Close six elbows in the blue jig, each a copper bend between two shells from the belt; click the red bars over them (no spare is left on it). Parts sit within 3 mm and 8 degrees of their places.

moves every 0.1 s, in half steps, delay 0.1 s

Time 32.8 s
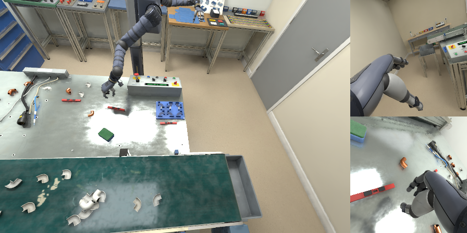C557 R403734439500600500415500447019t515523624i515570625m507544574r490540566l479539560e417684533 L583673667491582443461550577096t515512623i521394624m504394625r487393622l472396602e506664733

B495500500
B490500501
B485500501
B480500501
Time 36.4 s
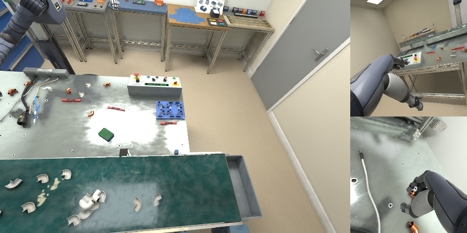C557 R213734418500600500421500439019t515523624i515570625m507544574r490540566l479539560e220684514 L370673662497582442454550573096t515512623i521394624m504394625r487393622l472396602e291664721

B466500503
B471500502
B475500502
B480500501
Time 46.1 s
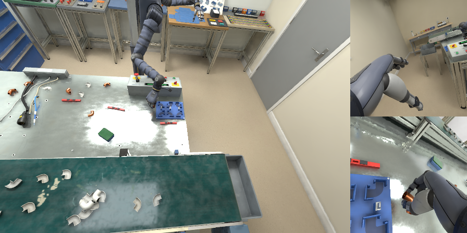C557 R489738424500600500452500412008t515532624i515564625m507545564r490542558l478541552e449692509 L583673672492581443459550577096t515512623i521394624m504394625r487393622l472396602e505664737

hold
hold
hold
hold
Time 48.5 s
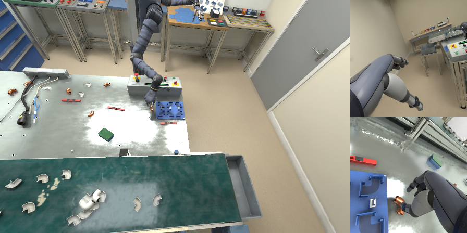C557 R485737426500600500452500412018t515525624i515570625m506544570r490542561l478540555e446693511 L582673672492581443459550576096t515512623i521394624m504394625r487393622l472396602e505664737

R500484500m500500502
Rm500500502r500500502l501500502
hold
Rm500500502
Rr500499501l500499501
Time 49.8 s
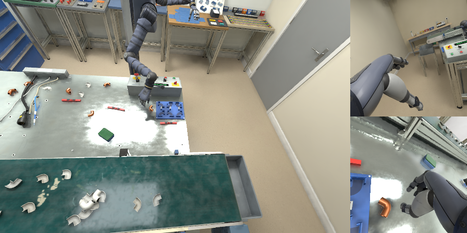C557 R473734426500600500453500412019t515523624i515570625m506544574r490540566l478539559e435692510 L569673671492581443459550576096t515512623i521394624m504394625r487393622l472396602e493664736

B459500503
B454500503
B450500503
B447500503
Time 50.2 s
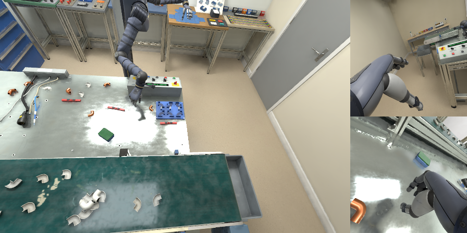C557 R455734425500600500453500412019t515523624i515570625m506544574r490540566l478539559e417692509 L550673671493581442459550576096t515512623i521394624m504394625r487393622l472396602e474664736

B444500503
B440500503
B437500504
B435500504
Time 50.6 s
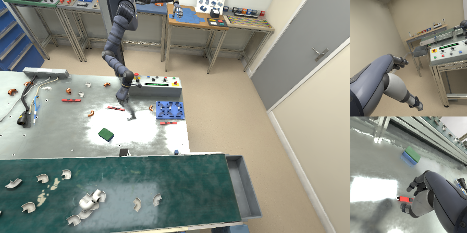C557 R431734423500600500454500411019t515523624i515570625m506544574r490540566l478539559e393692507 L524673671493581442458550576096t515512623i521394624m504394625r487393622l472396602e448664734

B433500504
B431500504
B429500504
B428500504
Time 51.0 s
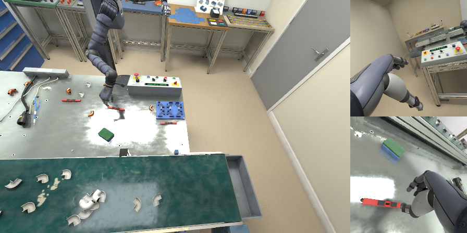C557 R403734421500600500455500411019t515523624i515570625m506544574r490540566l478539559e365692505 L493673670494581442457550575096t515512623i521394624m504394625r487393622l472396602e417664733

B427499504
R500498500 B427499504
B427500502
B428500502
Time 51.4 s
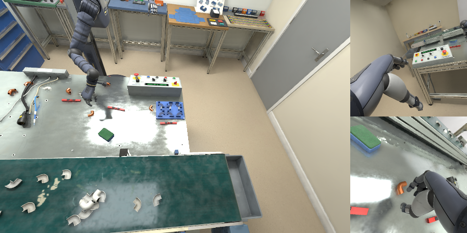C557 R373734419500600500456500410019t515523624i515570625m506544574r490540566l478539559e334692502 L459673668495581442456550575096t515512623i521394624m504394625r487393622l472396602e383664730

B428500504
B429500504
B431500504
B433499504
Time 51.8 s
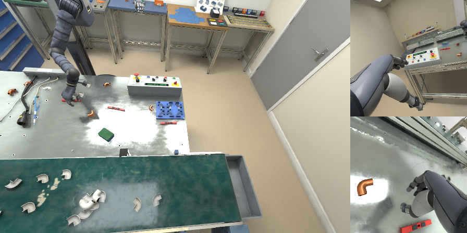C557 R343734416500600500457500410019t515523624i515570625m506544574r490540566l478539559e303692499 L427673666495581442455550574096t515512623i521394624m504394625r487393622l472396602e350664727

B435499504
B437500502
B440500501
B443500503
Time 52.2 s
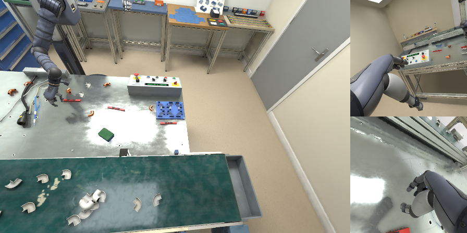C557 R316734413500600500458500409019t515523624i515570625m506544574r490540566l478539559e275692495 L398673664496581442455550574096t515512623i521394624m504394625r487393622l472396602e319664725

B447500503
B450500503
B454500503
B458500503
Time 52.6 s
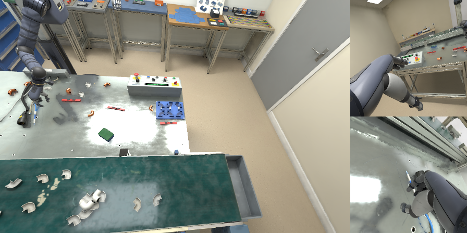C557 R295734411500600500459500409019t515523624i515570625m506544574r490540566l478539559e252692492 L374673663497581442454550573096t515512623i521394624m504394625r487393622l472396602e295664722

B463500502
B468500502
B472500501
B477500501
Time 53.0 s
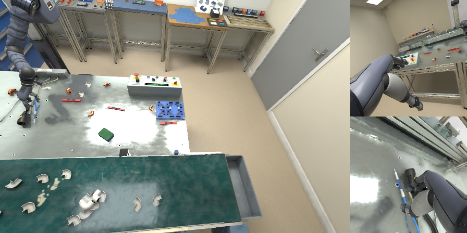C557 R280734409500600500459500409019t515523624i515570625m506544574r490540566l478539559e236692490 L357673661497582442454550573096t515512623i521394624m504394625r487393622l472396602e277664720

B482500501
B487500501
B492500500
hold
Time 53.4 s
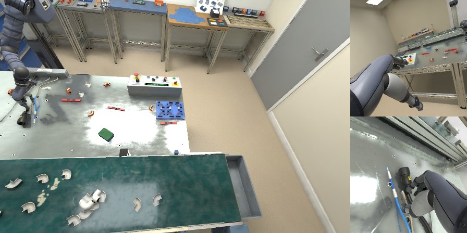C557 R273734408500600500460500409019t515523624i515570625m506544574r490540566l478539559e228692489 L350673661497582442453550573096t515512623i521394624m504394625r487393622l472396602e268664719

hold
R501500502
R490496506500504500500
R475494512500508500500
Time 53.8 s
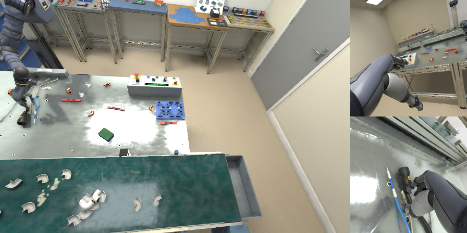C557 R273734408500600500459500409019t515523624i515570625m506544574r490540566l478539559e227692489 L350673661497582442453550573096t515512623i521394624m504394625r487393622l472396602e267664719

R454490525500516500500
R435486537500524500500
R417486546500528500500
R407490553500532500500e454504553
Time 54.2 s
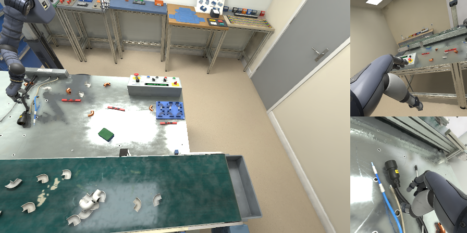C557 R262731415500600500447500416019t515523624i515570625m506544574r490540566l478539559e222693495 L350673661497582442453550573096t515512623i521394624m504394625r487393622l472396602e268664719

R403494554500534500500
R404498556503534501500
R404504556503534501500
R405510553501534502500
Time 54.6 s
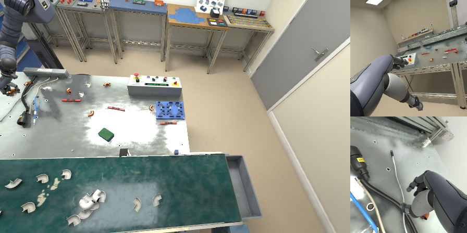C557 R240730427500600500427500432019t515523624i515570625m506544574r490540566l478539559e213695508 L350673661497582442453550573096t515512623i521394624m504394625r487393622l472396602e268664719

R405518553500534500500e473500562
R409528552500534500500e478498558 L498500501
R420538543501532502500
R436542534501526502500e489496537 L500500500
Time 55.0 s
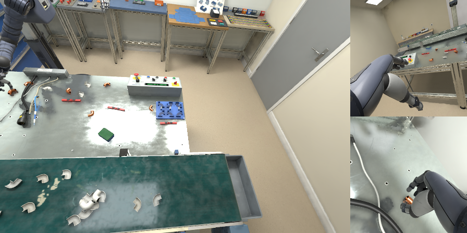C557 R219735438500600500412500453019t515523624i515570625m506544574r490540566l478539559e207695522 L350673661497582442453550573096t515512623i521394624m504394625r487393622l472396602e267664719

R458534524500518500500e483490522
R476522514500510500500e484490509
R488510507e493494503
R496502501500502500500e498498501
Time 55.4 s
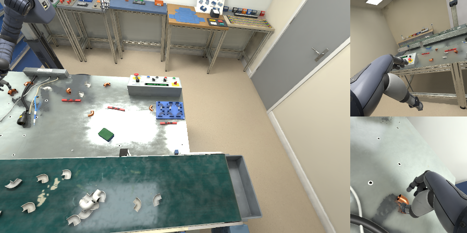C557 R211741443500600500407500464019t515523624i515570625m506544574r490540566l478539559e204694527 L350673661497581442453550573096t515512623i521394624m504394625r487393622l472396602e267665719

hold
R502500499
hold
R498504501e495494498
R494512502502500499500e490488496
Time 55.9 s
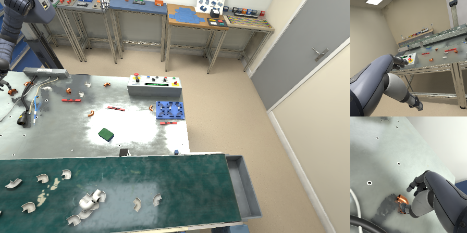C557 R211741443500600500406500465019t515523624i515570625m506544574r490540566l478539559e204693527 L350673661497581442453550573096t515512623i521394624m504394625r487393622l472396602e267664719

R494526502e487486494
R498538501e488488492
R500536500e490490491
R498524501e493492492
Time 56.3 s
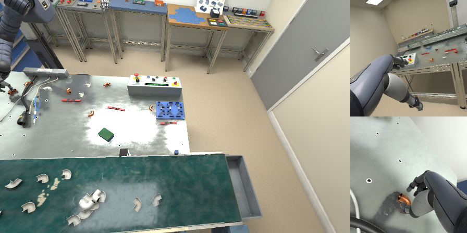C557 R210747444500600500406500465019t515523624i515570625m506544574r490540566l478539559e201691526 L350673661497581442453550573096t515512623i521394624m504394625r487393622l472396602e267664719

R498514501e499496496
R500510500t501504500i500495500e501500497
Rt500510500
R500502500t500506500i500495500
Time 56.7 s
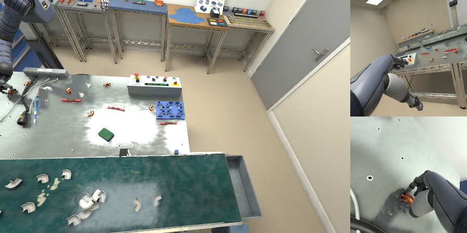C557 R210751444500600500406500465018t515524624i515569626m506544574r490540566l478539559e200690525 L350673661497581442453550573096t515512623i521394624m504394625r487393622l472396602e267664719

Rt500504500i500494500
Rt500499500i500496500
Rt500503499i500496499m500500499l501500500
Rt501507498i501494498m500500497r500500497l501500497
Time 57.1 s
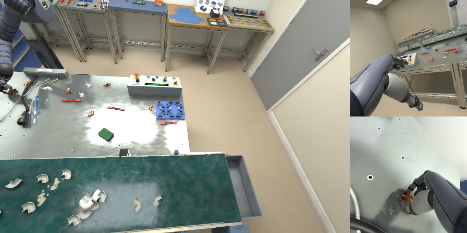C557 R210751444500600500406500465010t515530624i515564626m506544574r490540566l478539559e200690525 L350673661497581442453550573096t515512623i521394624m504394625r487393622l472396602e267664719

Rt501508498i501495498
R500498500t501509498i501494498m500500497r500500497
R502476499m500500497r500500497l501501498
R509452494500496500500t501507498i501493498m500500497l501501498
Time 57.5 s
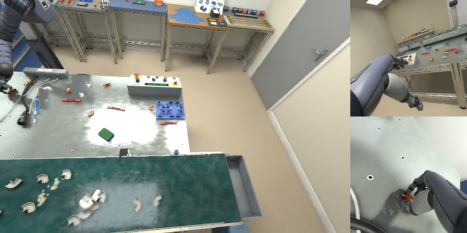C557 R210751444500600500406500465008t515531624i515563625m506544571r490540563l479539556e200690525 L350673661497582442453550573096t515512623i521394624m504394625r487393622l472396602e267664719

R532432483500484500500m500500497r500500497l500500498
R559424470500476500500m500500497r500501497l500500498
R588444462500472500500
R607474461501470502500t500507499m500500498l500501499e523502435
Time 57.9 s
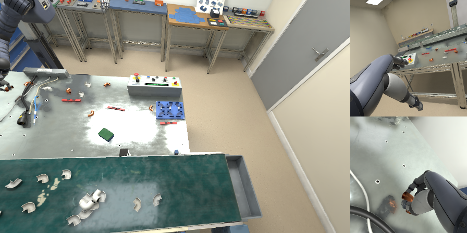C557 R217737440500600500411500455008t515531624i516563625m507544567r490540559l479540554e198687521 L350673661497581442453550573096t515512623i521394624m504394625r487393622l472396602e267664719

R618492467501470502500e533508433
R621498473502472499500r500501499l500501499e542514438
R621500479501472497500e548514442
R622500481499470498500e551512445
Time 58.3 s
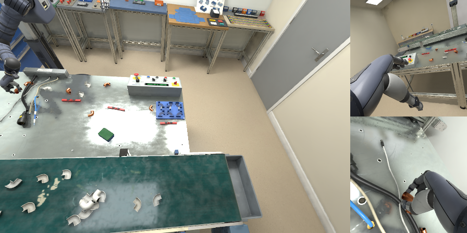C557 R242734433499600501423500436008t515531624i516563625m507544565r490541558l478541553e206689507 L350673661497582442453550573096t515512623i521394624m504394625r487393622l472396602e267664719

R621500479500470500500e557510443
R622500477500470500500e563506442
R621500473499470498500e566502443
R616502473499472498500e567500447
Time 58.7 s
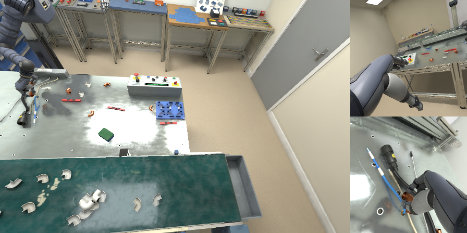C557 R270734428499600501439500420008t515531625i516563625m507544565r490542557l478541552e219691494 L350673661497582442453550573096t515512623i521394624m504394625r487393622l472396602e267664719

R604510475499474498500e564498455
R588514477499478498500
R560516484500484500500
R536512492500490500500
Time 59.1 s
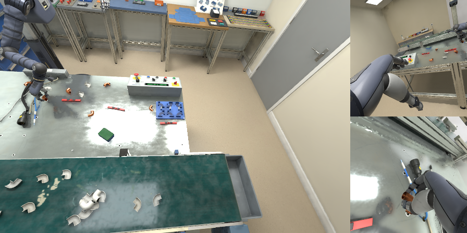C557 R293736422500600500456500410008t515531625i516563625m507544565r490542557l478541552e233691484 L350673661497582442453550573096t515512623i521394624m504394625r487393622l472396602e267664719

R516506496
hold
hold
hold
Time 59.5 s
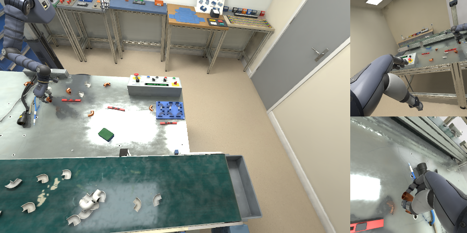C557 R298738421499600500460500408008t515531625i516563625m507544565r490542557l478541552e236691483 L350673661497582442453550573096t515512623i521394624m504394625r487393622l472396602e267664719

hold
R498500501 B501500501
B505500500
Rt501508498i500494499 B511500499
B517500499
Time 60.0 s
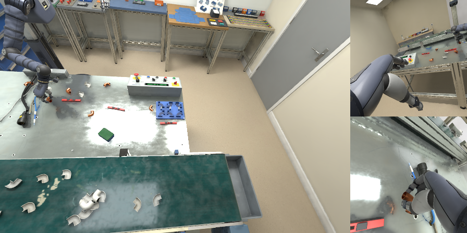C557 R298738421500600500460500408008t515531625i516563625m507544565r490542557l478541552e237691483 L350673661497582442453550573096t515512623i521394624m504394625r487393622l472396602e268664719

L506502500 B523500498
B528500498
B534500497
B539500497
